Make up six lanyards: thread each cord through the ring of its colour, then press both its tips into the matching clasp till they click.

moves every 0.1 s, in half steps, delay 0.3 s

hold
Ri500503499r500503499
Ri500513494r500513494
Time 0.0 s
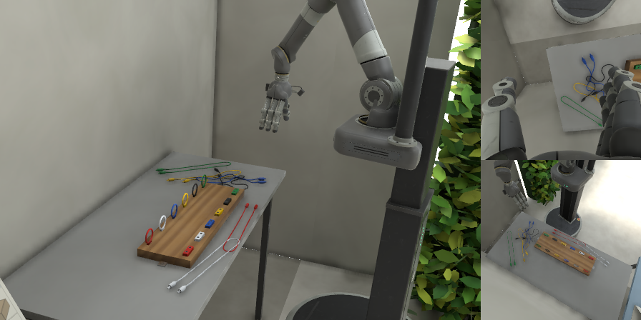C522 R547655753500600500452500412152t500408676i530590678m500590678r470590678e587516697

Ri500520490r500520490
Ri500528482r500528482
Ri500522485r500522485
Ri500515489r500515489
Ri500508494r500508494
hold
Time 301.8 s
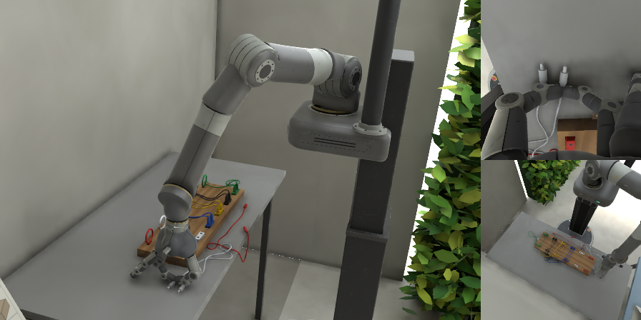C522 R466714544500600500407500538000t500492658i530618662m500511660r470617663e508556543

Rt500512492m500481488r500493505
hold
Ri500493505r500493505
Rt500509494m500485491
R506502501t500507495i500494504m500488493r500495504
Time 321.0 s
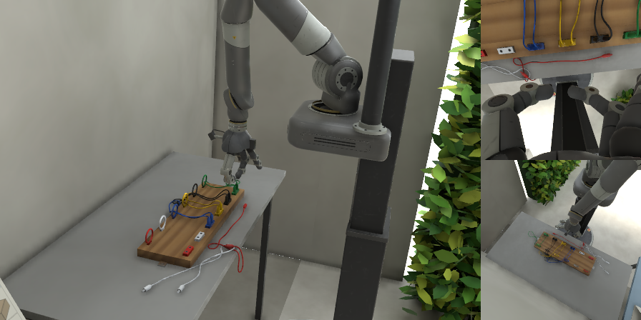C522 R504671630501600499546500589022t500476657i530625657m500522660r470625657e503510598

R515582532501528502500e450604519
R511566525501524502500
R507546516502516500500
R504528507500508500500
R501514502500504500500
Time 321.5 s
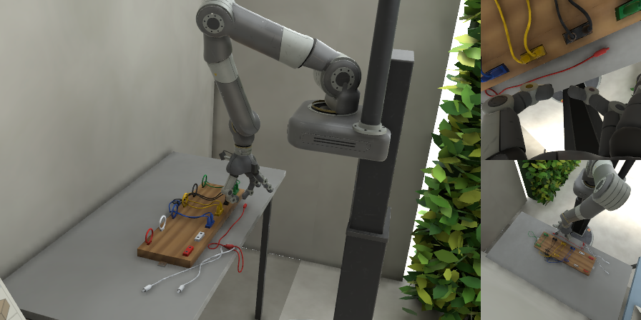C522 R510697643500600499572500570022t500476657i530625657m500522660r470625657e484540608

hold
hold
R503500507
R505506514
R506516520
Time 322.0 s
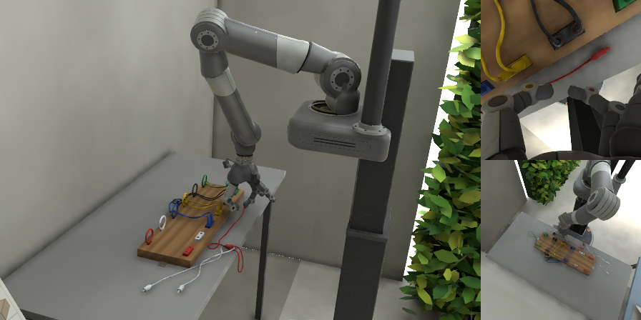C522 R511705646500600500577500563022t500476657i530625657m500522660r470625657e481548610

R506526520
R504530511
R501530502
R500524500
R500518500
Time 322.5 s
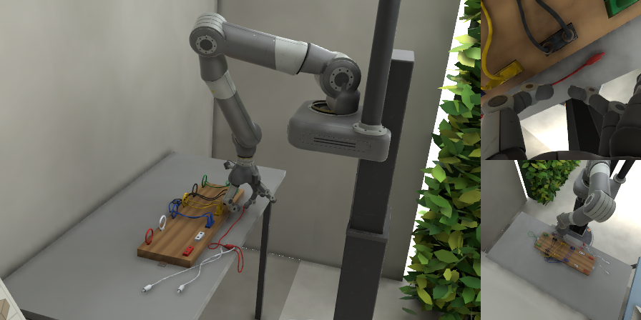C522 R512708649500600500577500564022t500476657i530625657m500522660r470625657e479553613

R500514500
R500508500
R498504500
hold
hold
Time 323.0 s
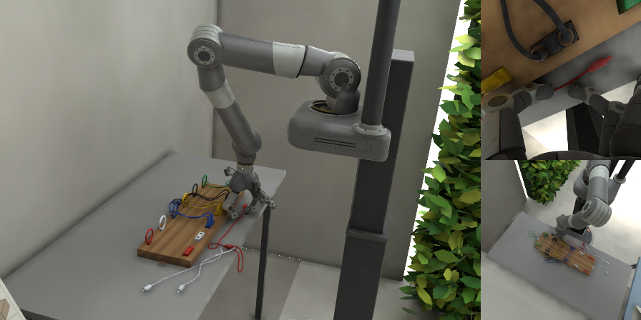C522 R513714650500600500577500564022t500476657i530625657m500522660r470625657e478560613

Rt500505500m500496500
Rt500506500m500495500
hold
Rm500496501
Rt500503501m500496501
Rm500496501
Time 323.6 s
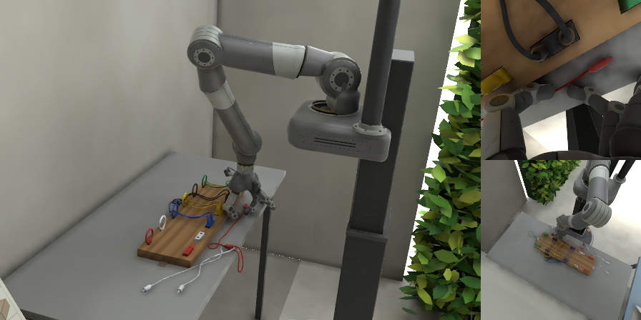C522 R513715650500600500577500564019t500478657i530625657m500520660r470625657e478561613

Rt500503500m500495500
Rt500504500m500495500
Rt500504500m500495500
Rt500504500m500496500
Rt500504500m500496500
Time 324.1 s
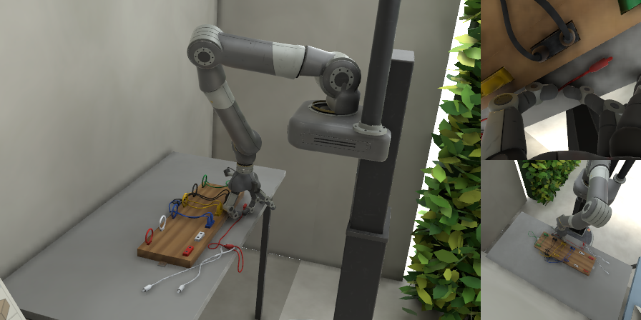C522 R512715650500600500577500564007t500483658i530625657m500513660r470625657e478560613

Rt500504500m500496500
Rt500504500m500496500
Rt500504500m500495500
Rt500500499m500499500
Rt500509494i500496503m500485490r500497502
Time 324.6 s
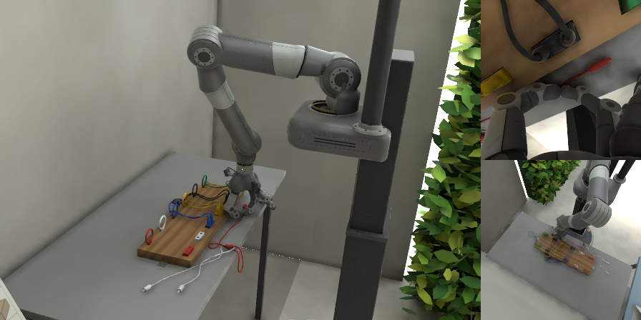C522 R512715649500600500577500564000t500488658i530625657m500508660r470625657e478560613

Rt500518487i500493506m500472478r500494505
Rt500525481i500493506m500463467r500493506
Ri500492506r500492506
Ri500492506r500492506
Ri500492506r500492506
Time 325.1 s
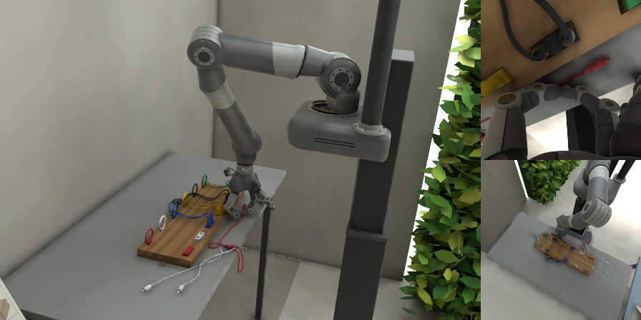C522 R512715650500600500577500564000t500489658i530621659m500507660r470622659e478560613

Ri500492506r500492505
Rr500492505
Ri500492506r500492505
Rr500492505
Rr500492505
